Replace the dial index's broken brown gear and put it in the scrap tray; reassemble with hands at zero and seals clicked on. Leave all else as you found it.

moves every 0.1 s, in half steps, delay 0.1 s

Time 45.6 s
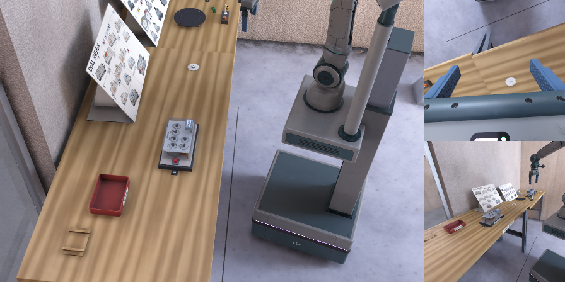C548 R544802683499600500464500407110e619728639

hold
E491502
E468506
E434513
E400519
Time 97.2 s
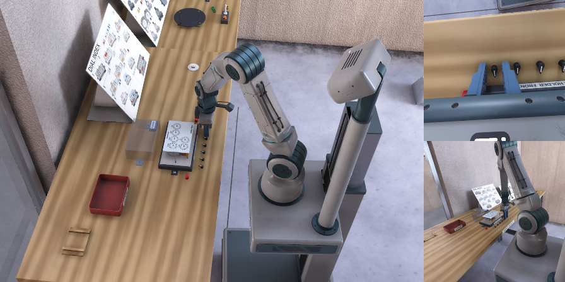C548 R502865593500600500490500401023e530738545

R481434490500494500500
R469436485500484500500
R467452486500462500500
R475470488500442500540
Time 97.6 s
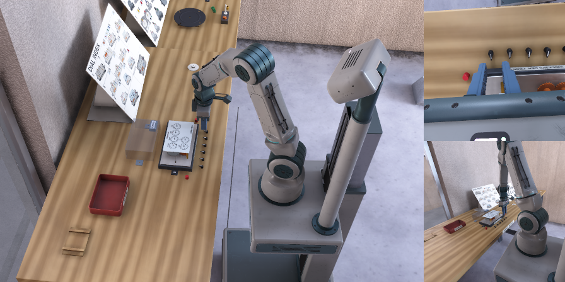C548 R497852591500600500498500400023e537734540

R476480490498430501540
R475482488498428501540
R469480485500428500540
R466478484500428500540
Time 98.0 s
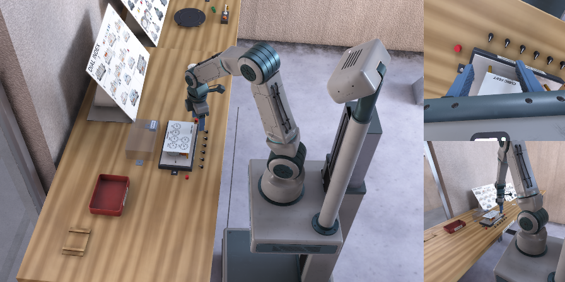C548 R491847588500600500552500414095e539733539

R465480485500428500515
R467484486498428501500
R470490487498428501500
R473492488500430500500
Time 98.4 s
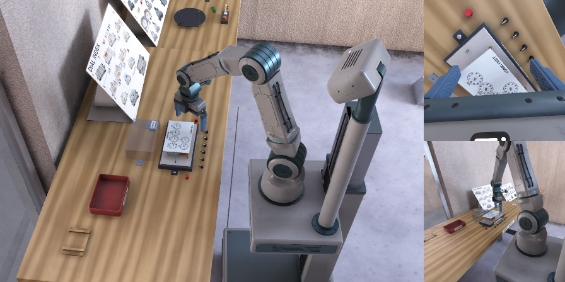C548 R485844585500600500584500446110e538733540

R474496487500436500500
R473504488500444500500
R473524488500466500500e470510503
R474544489
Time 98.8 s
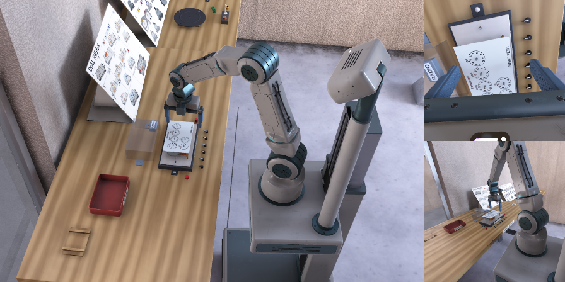C548 R479844583500600500599500487110e535735541

R484546491500498500500
R494536497
R500518500
hold
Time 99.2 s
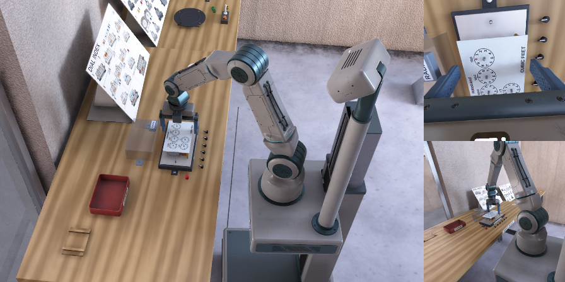C548 R476852581500600500599500490110e530737542

hold
hold
R501500502500500500494
hold
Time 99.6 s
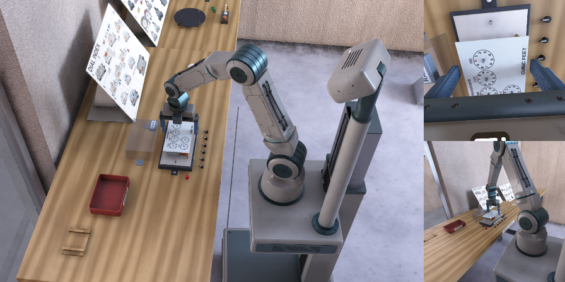C548 R476853581500600500599500490107e530737542

hold
R500500500500500500494
hold
R500500500500500500494
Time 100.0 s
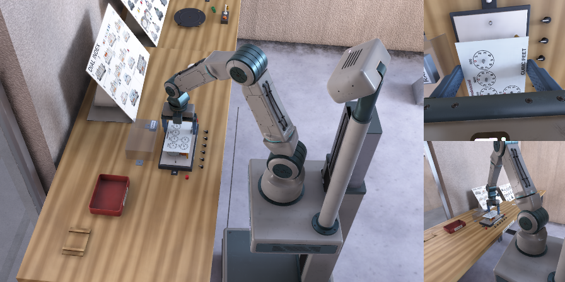C548 R476853582500600500599500490098e530737542

hold
hold
R500492500
R500480500500500500494
R492464490
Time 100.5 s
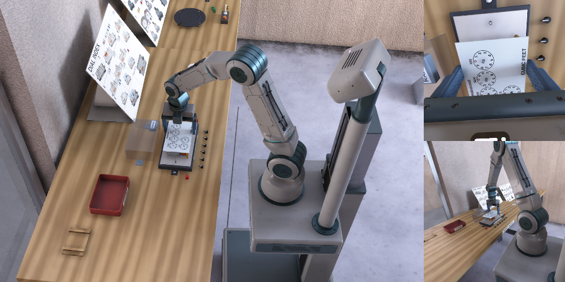C548 R476851582500600500599500490096e531736542

R480452472
R460454449
R443470429
R433488416500500500500
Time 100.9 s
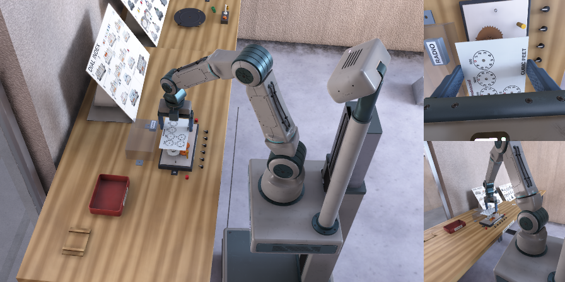C548 R471843574500600500599500490096e533735537

R431502412
R431506412
R431510412
R431514412
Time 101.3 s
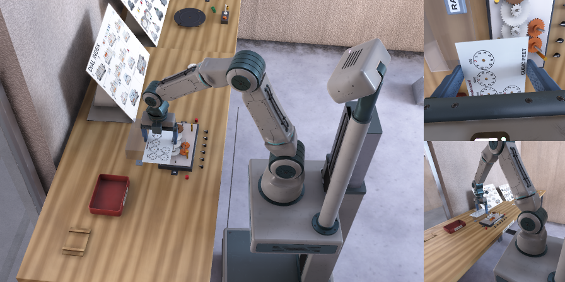C548 R455843554500600500599500489096e525738532

R432514414
R432514414
R432514414
R431514412501502502500e451534461
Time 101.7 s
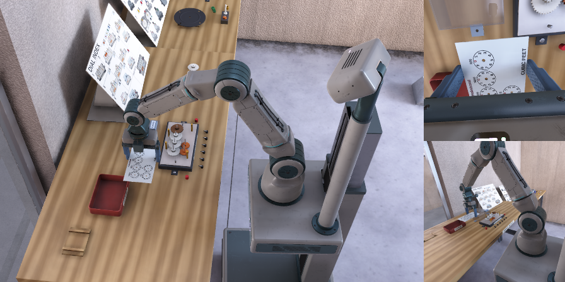C548 R440846535500600500599500489096e515743527

R432514414e450536459
R432514414e449540462
R432514414498500501500e449546464
R432516414e449552462
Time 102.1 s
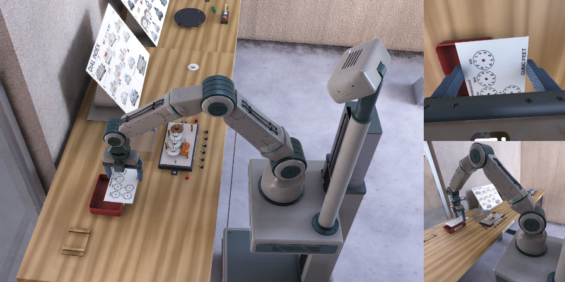C548 R428849519500600501599500488096e505752518

R432516414
R432518414
R432520414
R432524414
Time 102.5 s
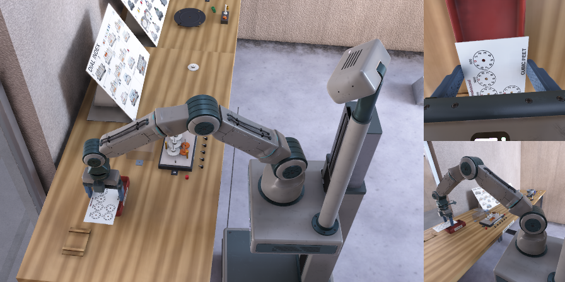C548 R414853501500600500599500488096e494765510

R433526416
R437532423
R446536431
R462538452
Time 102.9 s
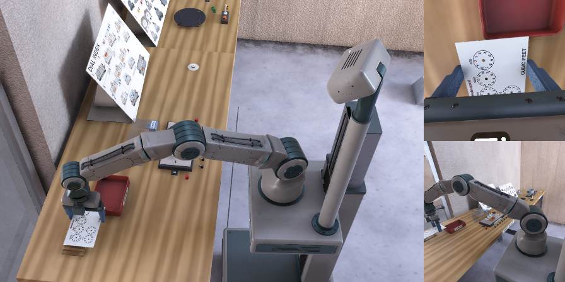C548 R399860482500600500599500488096e483786502

R481532478
R495520496
hold
R500502500
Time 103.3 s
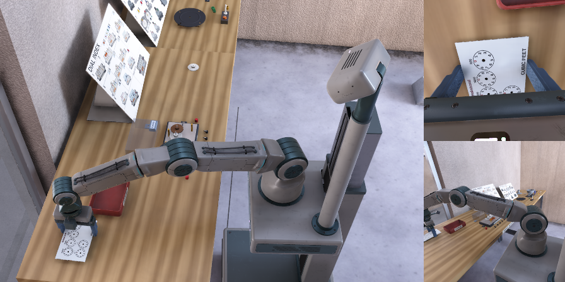C548 R397864480500600500599500488096e481792501

hold
hold
R500502500500502500514
hold
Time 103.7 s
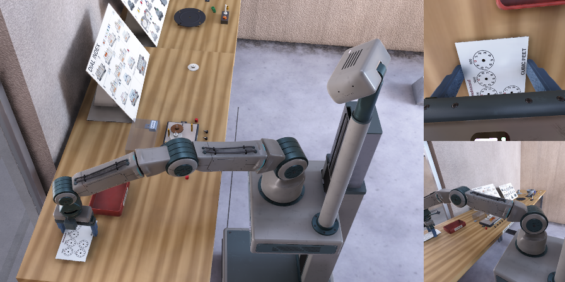C548 R397864480500600500599500488096e481792501

hold
hold
R503486505
R508460514
